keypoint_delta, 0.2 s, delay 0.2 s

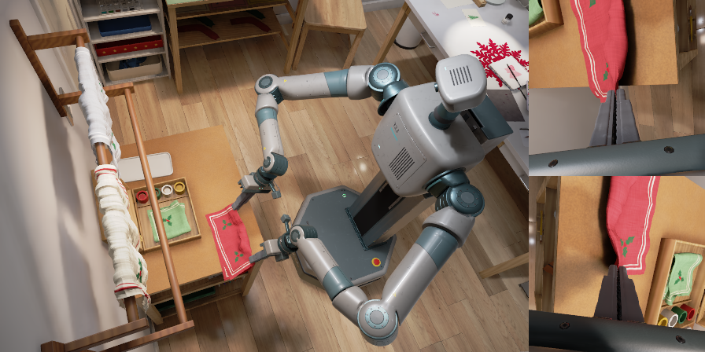R 68 1385 592, -47 84 -27, -80 -53 -28, 2. L 138 1385 388, -53 84 -7, 80 53 27, 2. Base. Camera 1448, 11 88 46, 99 -13 0

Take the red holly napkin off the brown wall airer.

R533525512498497500505502502 L534523512497498500504503502 B500500500
